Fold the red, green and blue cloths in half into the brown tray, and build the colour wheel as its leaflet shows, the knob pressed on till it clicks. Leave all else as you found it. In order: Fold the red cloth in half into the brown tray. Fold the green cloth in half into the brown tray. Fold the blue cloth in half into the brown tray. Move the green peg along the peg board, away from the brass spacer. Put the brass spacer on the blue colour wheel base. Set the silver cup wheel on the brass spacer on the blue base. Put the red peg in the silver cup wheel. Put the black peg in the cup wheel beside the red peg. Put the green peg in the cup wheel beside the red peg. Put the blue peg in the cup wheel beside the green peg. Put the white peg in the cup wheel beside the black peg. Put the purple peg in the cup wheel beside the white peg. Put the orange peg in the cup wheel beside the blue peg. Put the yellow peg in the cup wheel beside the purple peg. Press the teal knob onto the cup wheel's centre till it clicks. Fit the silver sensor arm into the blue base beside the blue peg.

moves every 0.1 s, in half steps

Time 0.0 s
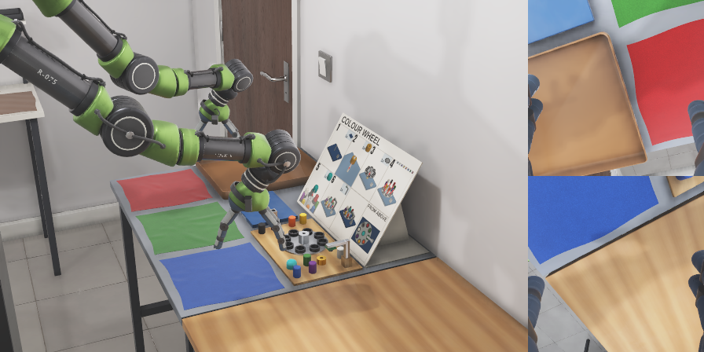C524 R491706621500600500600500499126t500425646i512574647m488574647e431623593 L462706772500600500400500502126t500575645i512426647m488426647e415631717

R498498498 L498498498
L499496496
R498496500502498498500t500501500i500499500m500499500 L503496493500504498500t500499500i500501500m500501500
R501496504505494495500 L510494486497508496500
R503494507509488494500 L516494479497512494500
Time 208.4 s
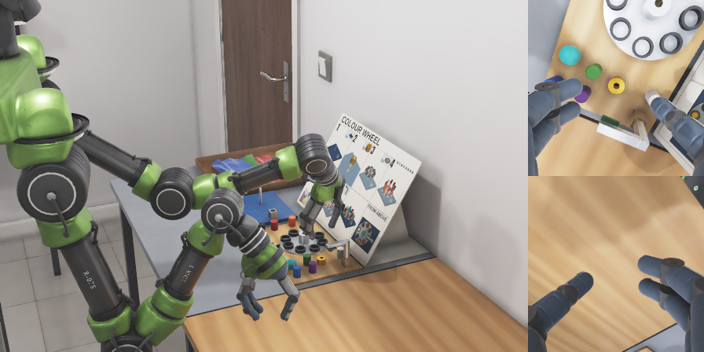C524 R502710557508600503405506532040t500471645i512527646m488528647e429724552 L534718661487599509576505565060t500539646i512463647m488461647e445686648

L501498504503506504500t500495500m500508500
L499500504503504504500t500495500i500505500m500505500
L499500506503504504500t500495500i500505500m500509500
L499500506503504504500t500495500i500505500m500505500
L499498504503506504500t500495500i500509500m500505500
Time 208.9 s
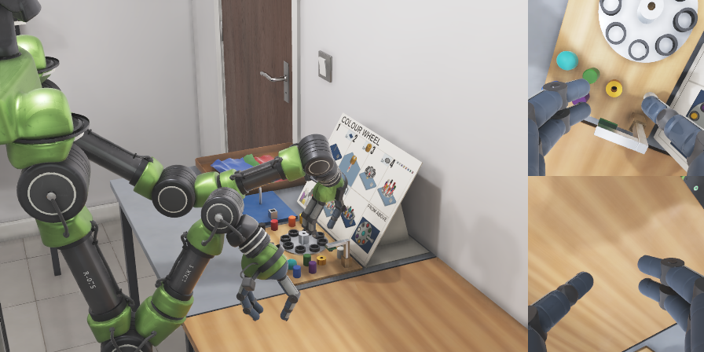C524 R502710557508600503405506532040t500471645i512527646m488528647e429724552 L535718662484598512578505562044t500531646i512470647m488471647e446685648

L499498504t500495500i500505500m500505500
L499498504501504504500t500491500i500508500m500505500
L499500504501504504500t500494500m500505500
L499500506503506504500t500492500i500505500m500509500
L499500504503506504500t500494500i500506500m500505500
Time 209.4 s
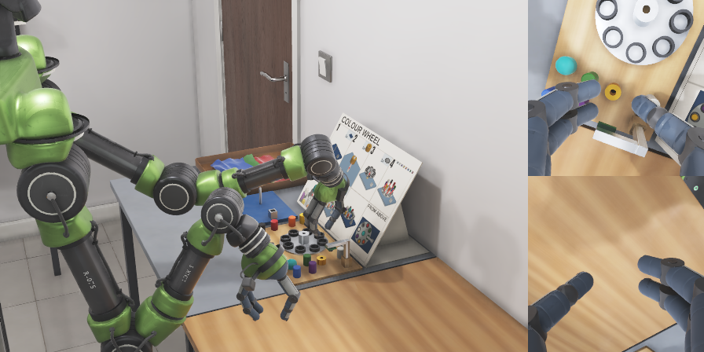C524 R502710557508600503405506532040t500471645i512527646m488528647e429724552 L535718663481597513580507559027t500522646i512479647m488478647e447683648

L499498504503506504500t500494500i500505500m500505500
L499498504503504504500t500494500i500506500m500506500
L499498504503504504500t500494500i500506500
L499500504t500494500i500506500m500506500
L499500504500502502500i500506500m500506500
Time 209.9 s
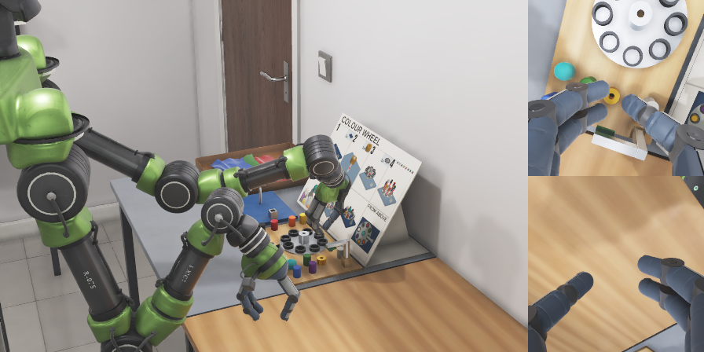C524 R502710557508600503405506532040t500471645i512527646m488528647e429724552 L535718664479596516582508557010t500513646i512487647m488486647e448682648

L496498503500502502500t500496499i500503499m500504499
L496498503t500499500i500502500m500503500
hold
L498498500
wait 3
L498502500
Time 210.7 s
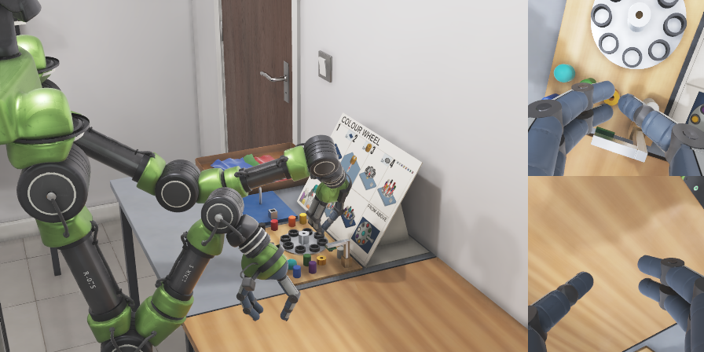C524 R502710557508600503405506532040t500471645i512527646m488528647e429724552 L535718664478596516582509556003t500511646i512490647m488491647e448681648

L498506500
L496512501
L496518501
L496526501
L498532500
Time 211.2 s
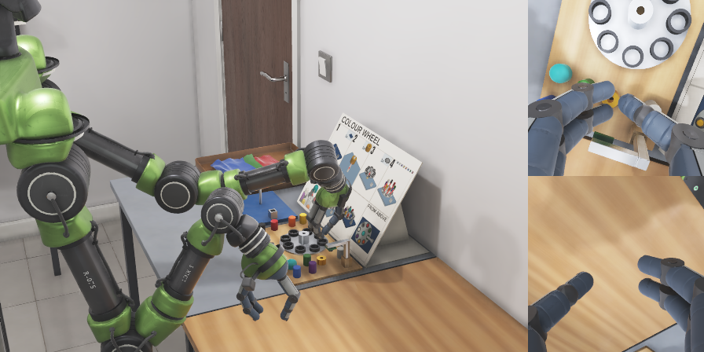C524 R502710557508600503405506532040t500471645i512527646m488528647e429724552 L535722664478596516582509556003t500511646i512490647m488491647e448682648

L498534500
L498534498
L498534498
L498534498
L498530498
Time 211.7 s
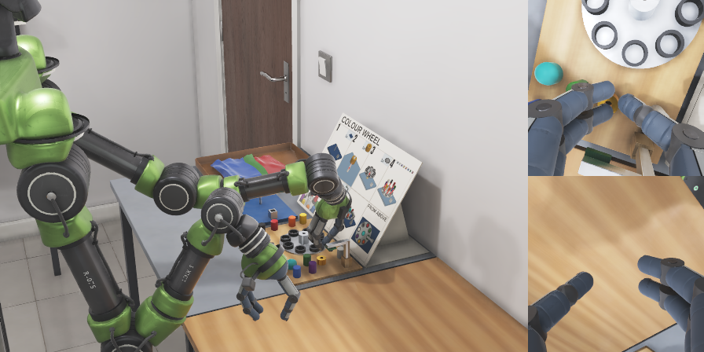C524 R502710557508600503405506532040t500471645i512527646m488528647e429724552 L535729663478596516582509556003t500511646i512490647m488491647e447683648

L498526498
L500518500
L498512500
hold
hold
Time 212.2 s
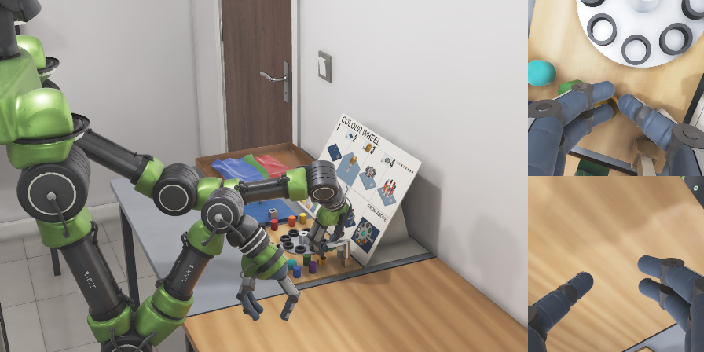C524 R502710557508600503405506532040t500471645i512527646m488528647e429724552 L536734663478596516582509556003t500511646i512490647m488491647e447684648

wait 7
L498500502
hold
hold
L496500501
L496502501
hold
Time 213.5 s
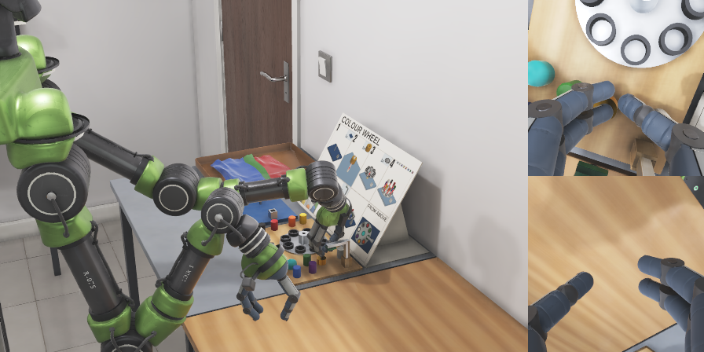C524 R502710557508600503405506532040t500471645i512527646m488528647e429724552 L536734663478596516582509556003t500511646i512490647m488491647e447684648

L498502500
hold
L498502500
hold
L496502501
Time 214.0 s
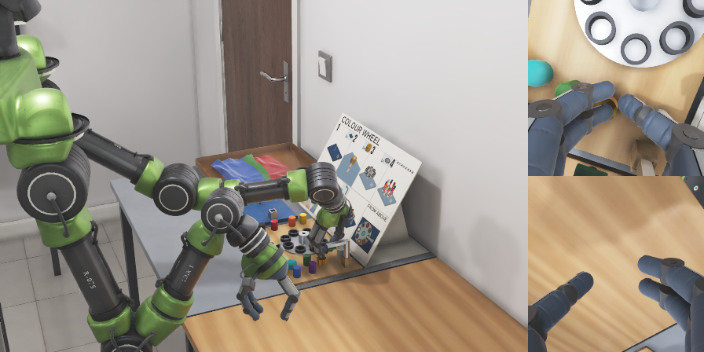C524 R502710557508600503405506532040t500471645i512527646m488528647e429724552 L536735663478596516582509556003t500511646i512490647m488491647e447684648

hold
hold
L496504503
Lm500499500
L498498500
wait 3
L496498501
hold
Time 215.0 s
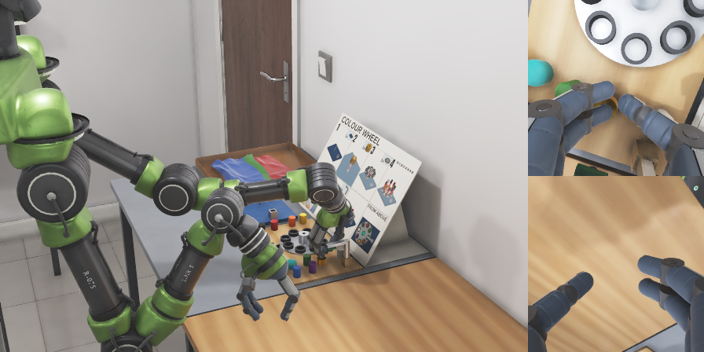C524 R502710557508600503405506532040t500471645i512527646m488528647e429724552 L536735663478596516582509556003t500511646i512490647m488490646e447684648

L496498503
L496500503
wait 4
L498500502
L499500504
L501500508
L502500510
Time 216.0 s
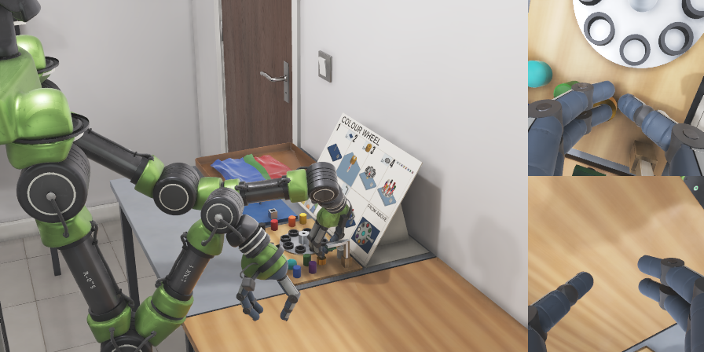C524 R502710557508600503405506532040t500471645i512527646m488528647e429724552 L536735664478596516582509556004t500511646i512490647m488490646e447683648

L502500512
L503502514m500502501
L503502514m500503500
L503504516
L503506516m500506499
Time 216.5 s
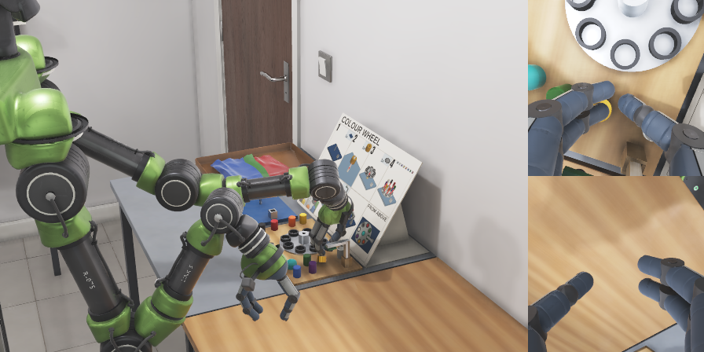C524 R502710557508600503405506532040t500471645i512527646m488528647e429724552 L537734666478596516582509556005t500511646i512490647m488488648e448681649

L503506518m500506499
L505506515m500504499
L503508516m500505498
L503508516m500506498
L503500514m500501500
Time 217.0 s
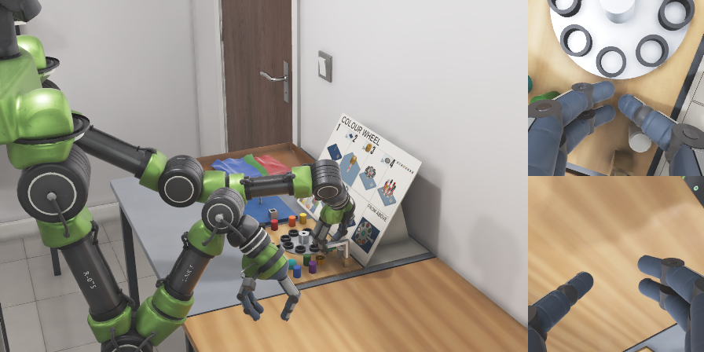C524 R502710557508600503405506532040t500471645i512527646m488528647e429724552 L538736669478596516582510556002t500511646i512490647m488493646e449680651

L502494512m500498501
L501496508
L501496508m500498500
L501498506
hold
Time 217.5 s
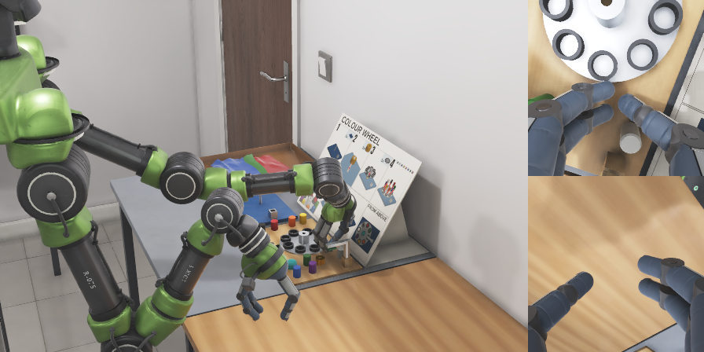C524 R502710557508600503405506532040t500471645i512527646m488528647e429724552 L539735671478596516582509556003t500511646i512490647m488491647e450678652

hold
hold
L496494501
L496488503m500499500
L494478503
L494470503500498498500t500502500i500499500m500498500
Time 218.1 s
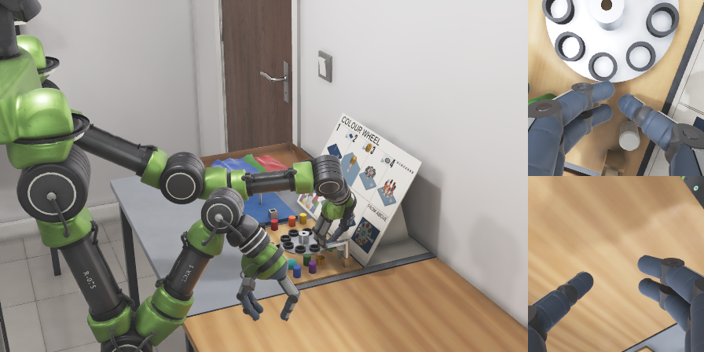C524 R502710557508600503405506532040t500471645i512527646m488528647e429724552 L539733671478596516582509556003t500511646i512490647m488490646e450678652

L490468500497496494500
L485470495494494491500t500503500i500497500m500497500
L473476485491492485500
L461482475489488484500t500503500i500496500m500496500
L455488468488488482500t500503500
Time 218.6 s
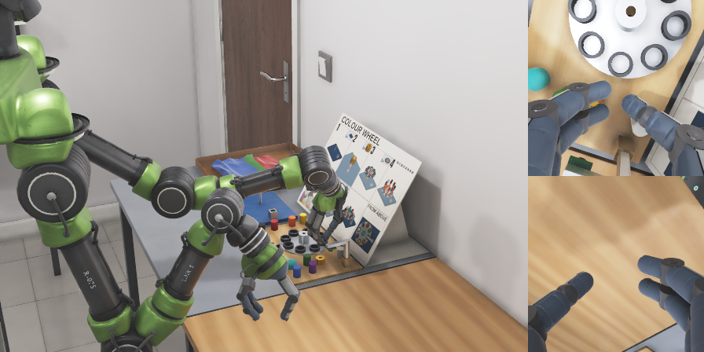C524 R502710557508600503405506532040t500471645i512527646m488528647e429724552 L535728668487599510579505561011t500514646i512487647m488487646e444687652

L455494466488488482500t500503500i500496500m500497500
L459502465489490484500t500503500m500497500
L463506466490492488500t500503500i500497500m500497500
L470510469492494489500
L475510474492496491500
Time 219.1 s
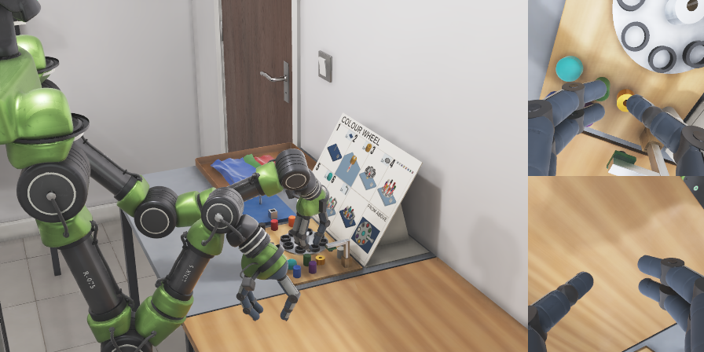C524 R502710557508600503405506532040t500471645i512527646m488528647e429724552 L528728661497600503576500565018t500518646i512483647m488483646e434699650

L480510481495496493500m500499500
L488506488
L493502493
hold
hold
hold
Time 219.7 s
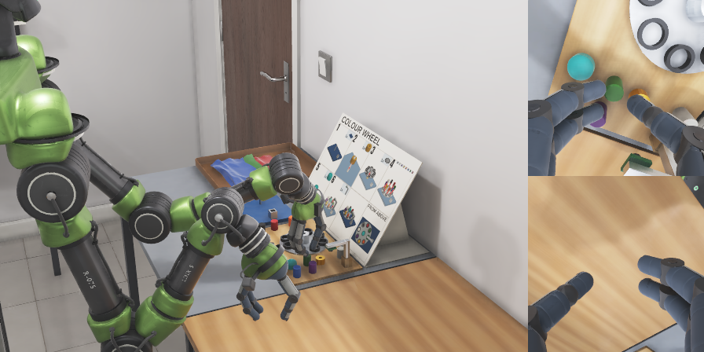C524 R502710557508600503405506532040t500471645i512527646m488528647e429724552 L526730658500600501575500567019t500519646i512483647m488482647e431702649

hold
L498500500
L498504500
L500508500498500498500
L500510500
L498512500
L498512500500502500500
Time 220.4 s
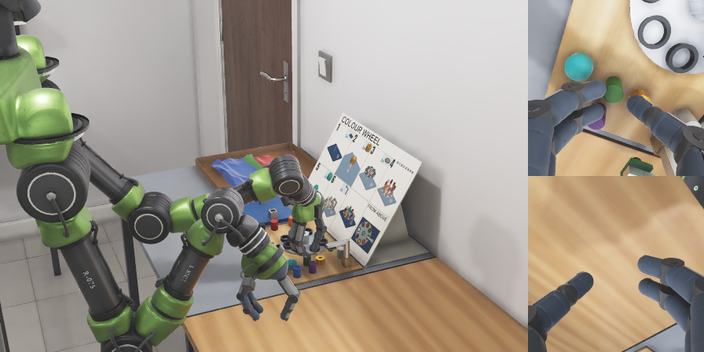C524 R502710557508600503405506532040t500471645i512527646m488528647e429724552 L526732658501600500575500566019t500519646i512483647m488482647e430703649

L498512500
L498512500
L498512500
L498510500
L498506500
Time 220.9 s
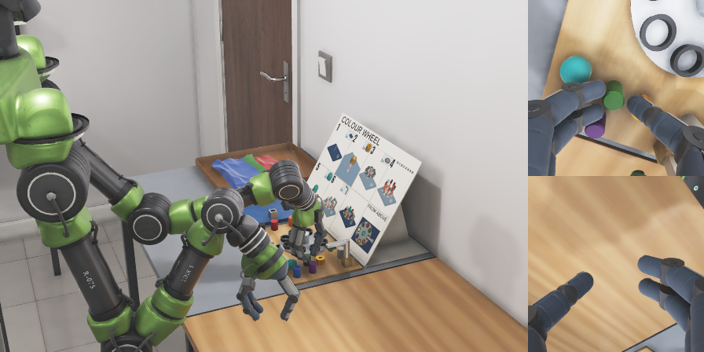C524 R502710557508600503405506532040t500471645i512527646m488528647e429724552 L526735658500600500575500566019t500519646i512483647m488482647e429703649

hold
hold
L498500500
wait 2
Lt500501500
Lt500495500i500506500m500505500
hold
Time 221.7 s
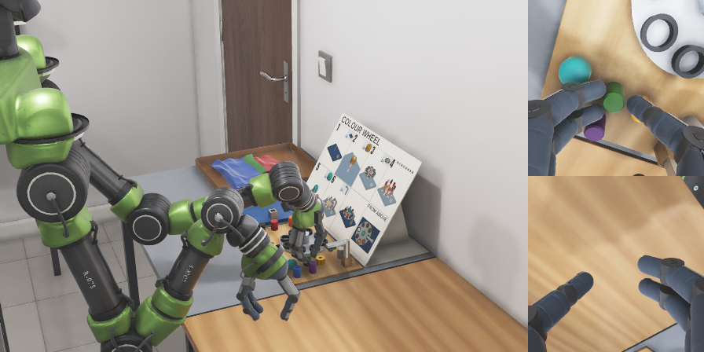C524 R502710557508600503405506532040t500471645i512527646m488528647e429724552 L526736658500600500575500566018t500518646i512483647m488483647e429704649

Lt500495500i500506500m500505500
Lt500499500i500501500m500505500
Lt500496498i500504498m500502499
Lt500493497i500506497m500503498
Lt500494498i500505498m500501499
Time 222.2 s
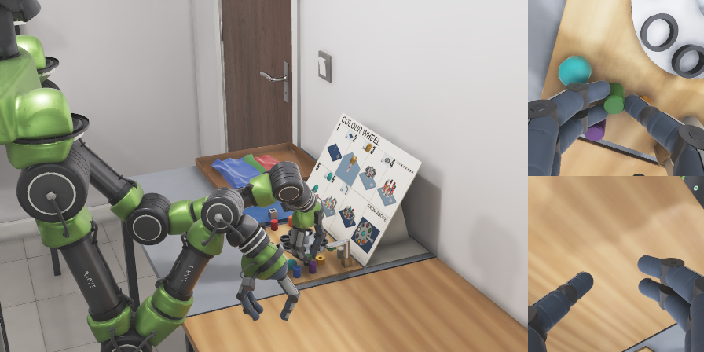C524 R502710557508600503405506532040t500471645i512527646m488528647e429724552 L526736658500600500575500566012t500515646i512486647m488486647e429704649

Lt500496499m500502499
Li500504499
hold
hold
L496494501
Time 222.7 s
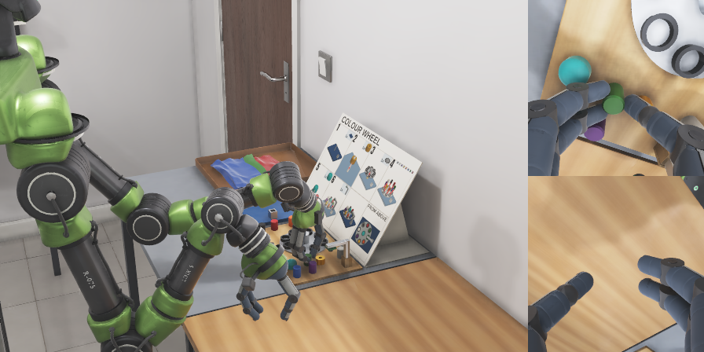C524 R502710557508600503405506532040t500471645i512527646m488528647e429724552 L526736658500600500575500566012t500515646i512486647m488486646e429704649

L496490501t500495498i500505498m500503499
L498484500
L498478500
L496476503
L491478506500498502500
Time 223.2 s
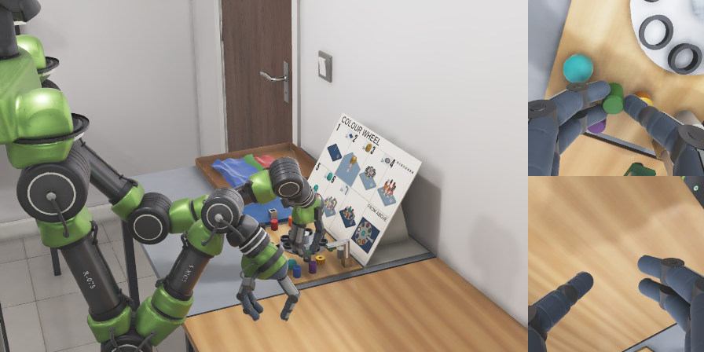C524 R502710557508600503405506532040t500471645i512527646m488528647e429724552 L526732658501600500575500566011t500514645i512486647m488486646e430703649

L478484514
L468486524
L457490532
L454492535
L452496535
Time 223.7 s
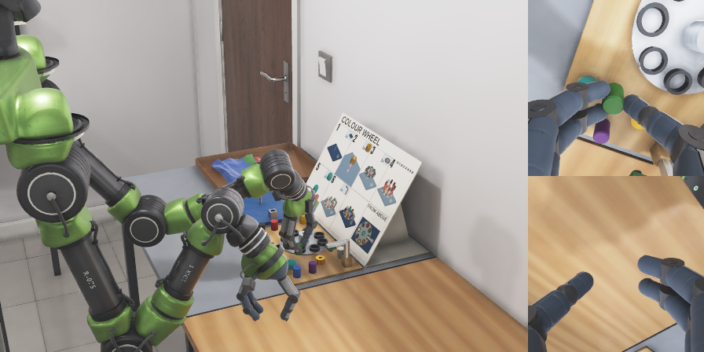C524 R502710557508600503405506532040t500471645i512527646m488528647e429724552 L519730663500600500575500566011t500514645i512486647m488486646e426706652

L452500535
L452504535
L454506535
L462508527
L473510519
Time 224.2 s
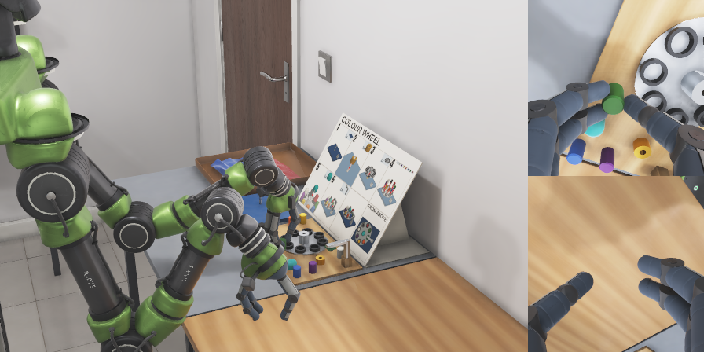C524 R502710557508600503405506532040t500471645i512527646m488528647e429724552 L510730670500600500575500566011t500514645i512486647m488486646e419712654

L484514511
L493516503
L496514501
L498512500
hold
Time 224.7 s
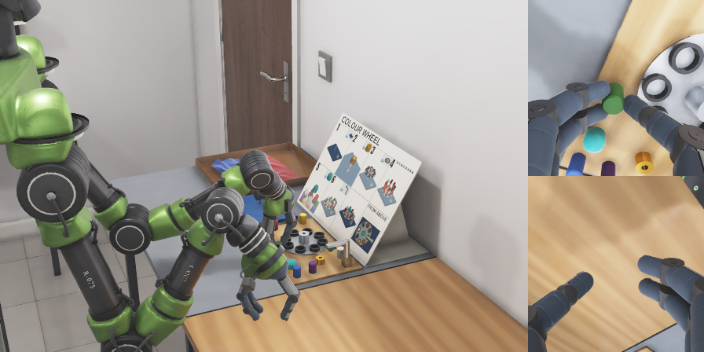C524 R502710557508600503405506532040t500471645i512527646m488528647e429724552 L508734671500600500575500566011t500514645i512486647m488486646e416713655

hold
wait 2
L498500498
L498502498
L498504498500502498500
L500506500
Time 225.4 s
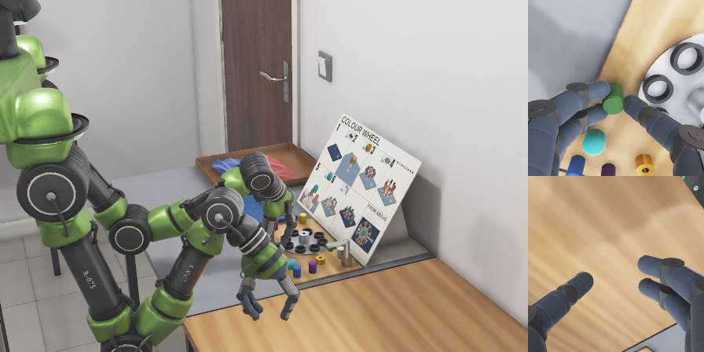C524 R502710557508600503405506532040t500471645i512527646m488528647e429724552 L508735671500600500575500566011t500514645i512486647m488486646e416713655

L500506500
hold
hold
hold
Lt500497499i500504499
Lt500499500i500501500m500501500
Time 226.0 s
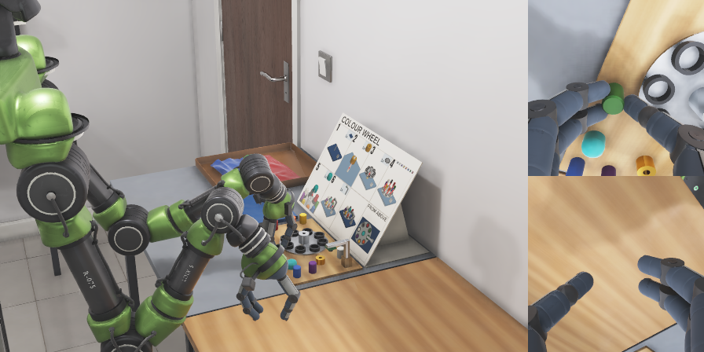C524 R502710557508600503405506532040t500471645i512527646m488528647e429724552 L508736671500600500575500566011t500515645i512486647m488486646e415714655

Lt500501500i500499500m500499500
Lt500502500i500498500m500498500
Lt500503500i500497500m500496500
Lt500503500i500496500m500496500
hold
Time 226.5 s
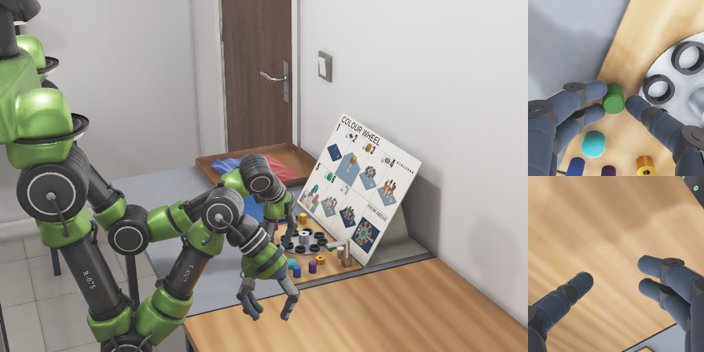C524 R502710557508600503405506532040t500471645i512527646m488528647e429724552 L508736671500600500575500566018t500518646i512483647m488483647e415714655

Lt500502500m500499500
Li500499499
Li500500499
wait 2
L498496500
L498492500
L498482500
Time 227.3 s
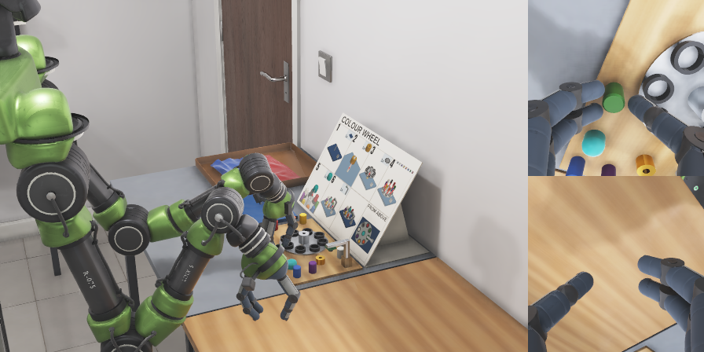C524 R502710557508600503405506532040t500471645i512527646m488528647e429724552 L508735671500600500575500566021t500520646i512481646m488481647e415714655

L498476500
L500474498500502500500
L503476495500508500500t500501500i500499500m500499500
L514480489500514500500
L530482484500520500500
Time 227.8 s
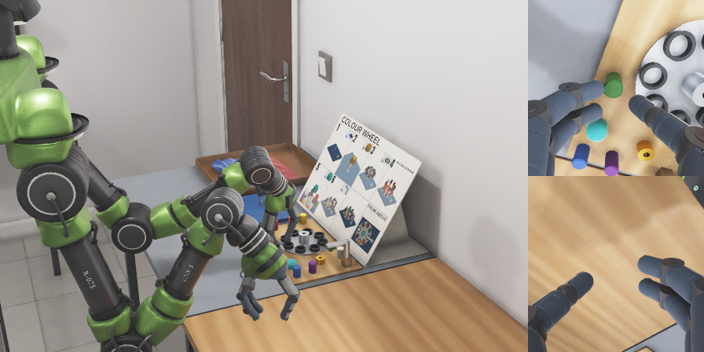C524 R502710557508600503405506532040t500471645i512527646m488528647e429724552 L510730670500600500579500562022t500520646i512481646m488481647e418712655

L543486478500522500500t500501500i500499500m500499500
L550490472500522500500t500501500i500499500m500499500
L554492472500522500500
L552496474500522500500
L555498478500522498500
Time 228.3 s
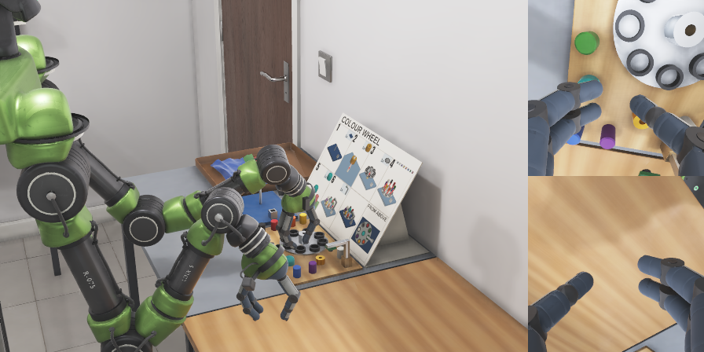C524 R502710557508600503405506532040t500471645i512527646m488528647e429724552 L521729665499600500588501548024t500521646i512480647m488480647e426707654

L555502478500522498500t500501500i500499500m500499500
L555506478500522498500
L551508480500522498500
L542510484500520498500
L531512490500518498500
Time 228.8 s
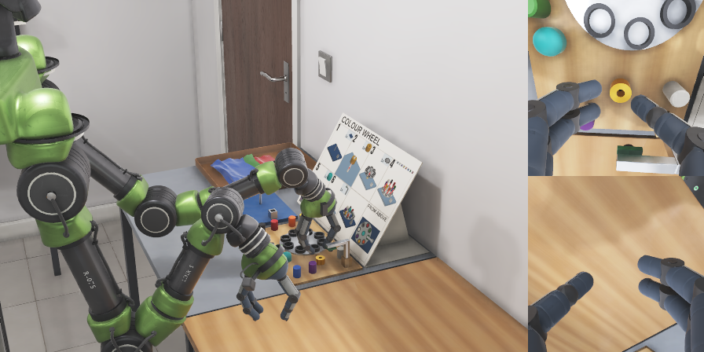C524 R502710557508600503405506532040t500471645i512527646m488528647e429724552 L532730661500600500594500534026t500522646i512479647m488479647e433700653

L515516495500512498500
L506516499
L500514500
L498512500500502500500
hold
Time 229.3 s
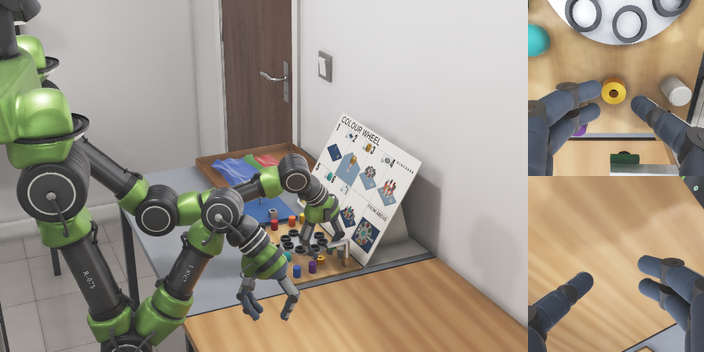C524 R502710557508600503405506532040t500471645i512527646m488528647e429724552 L534734660500600500596500528026t500522646i512479647m488479647e434700653

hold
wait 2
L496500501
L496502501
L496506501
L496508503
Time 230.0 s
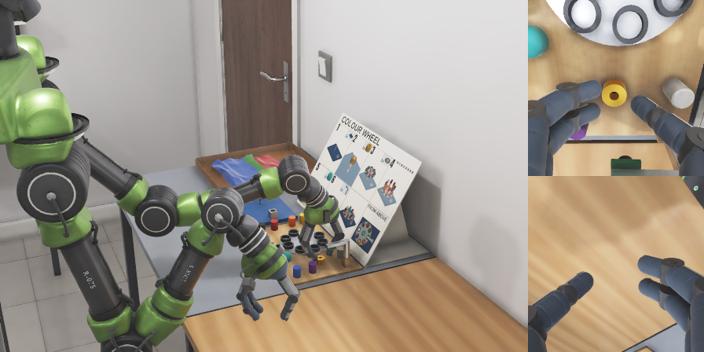C524 R502710557508600503405506532040t500471645i512527646m488528647e429724552 L534735660500600500596500528026t500522646i512479647m488479647e433700653

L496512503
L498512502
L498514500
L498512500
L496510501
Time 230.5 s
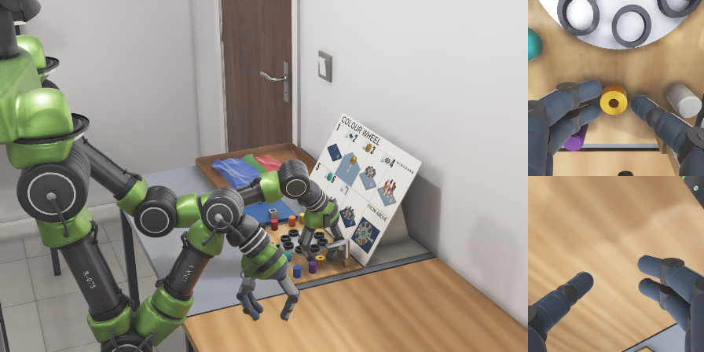C524 R502710557508600503405506532040t500471645i512527646m488528647e429724552 L534738660500600500596500528026t500522646i512479647m488479647e433700653

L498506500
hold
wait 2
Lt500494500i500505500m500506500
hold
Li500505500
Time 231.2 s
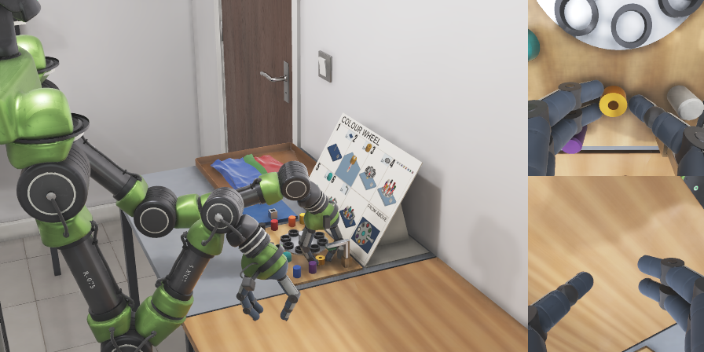C524 R502710557508600503405506532040t500471645i512527646m488528647e429724552 L534739660500600500596500528022t500520646i512481647m488481647e433701653

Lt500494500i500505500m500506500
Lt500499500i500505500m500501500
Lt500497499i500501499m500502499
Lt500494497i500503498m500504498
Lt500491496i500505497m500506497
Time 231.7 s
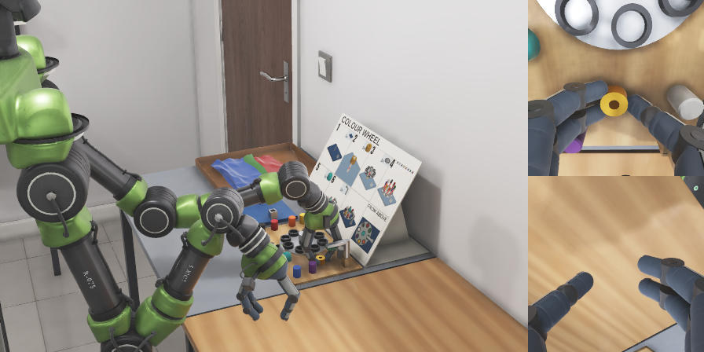C524 R502710557508600503405506532040t500471645i512527646m488528647e429724552 L534739660500600500596500528015t500517646i512484647m488485647e433701653

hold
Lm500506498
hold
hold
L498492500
